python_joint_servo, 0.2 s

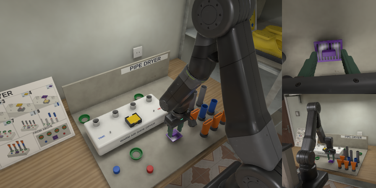R joints -5 41 113 0 26 5, 422 -32 53, 0 0 -100, 0 100 0, 48. Torso joints 506. Base. Camera 44 415 743, 64 -43 -63, -56 -83 0
arm.servo_j([-0.092, 0.717, 1.977, 0.001, 0.445, 0.093])
arm.gripper.move(0.048)
torso.move(0.506)
base.move(0.000, 0.000, 0.000)

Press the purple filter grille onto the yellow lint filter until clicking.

arm.servo_j([-0.092, 0.750, 1.975, 0.001, 0.412, 0.093])
